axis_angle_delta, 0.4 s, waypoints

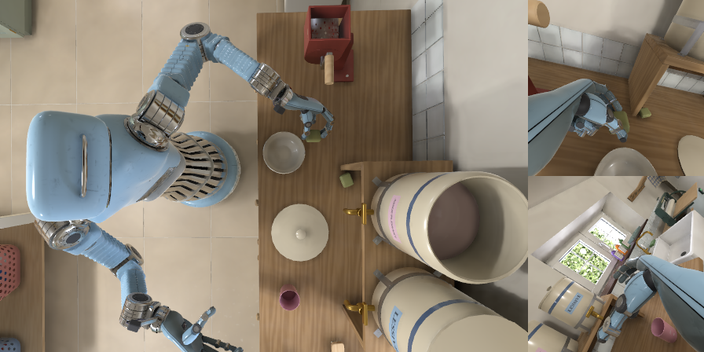R 541 -94 356, 26 96 8, 97 -26 -1, 108, tips 16 23 126, 25 155 127, 7 155 127, -11 156 122, -28 156 103. L 347 467 157, 53 -57 -63, -55 -79 26, 47, tips 16 -59 128, 25 -122 127, 7 -123 127, -10 -64 58, -22 -63 51. Camera 347 273 1072, -2 -1 -100, 71 70 -2

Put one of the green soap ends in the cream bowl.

right position: 0.0 0.0 0.0
left position: -2.4 -5.1 -1.4; rotation: 0.18 -0.26 -0.95 25.0; gripper: 3.2; thumb: 0.1 -1.3 -0.2; index: -0.1 1.1 -0.1; middle: 0.0 1.2 -0.2; ring: 0.0 0.0 0.0; little: 0.1 0.0 0.0
